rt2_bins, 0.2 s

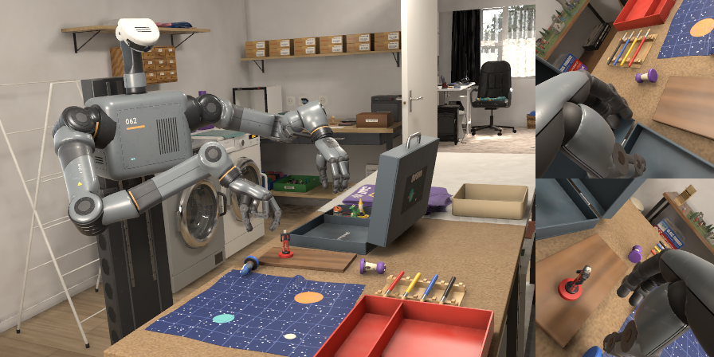R 541 47 118, 8 1 -100, 77 64 7, 46, tips 16 15 124, 26 78 125, 6 78 125, -13 40 67. L 562 289 184, 1 1 -100, -99 17 0, 44, tips 16 -16 124, 26 -77 125, 6 -77 124, -13 -40 67. Base. Camera 1761 -885 546, -77 61 -19, 63 78 -5

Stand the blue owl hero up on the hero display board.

0 132 113 124 150 146 123 131 128 128 128 128 128 128 128 128 128 128 128 128 128 128 128 128 128 128 137 128 128 128 128 128 128 128 128 128 128 128 128 128 128 128
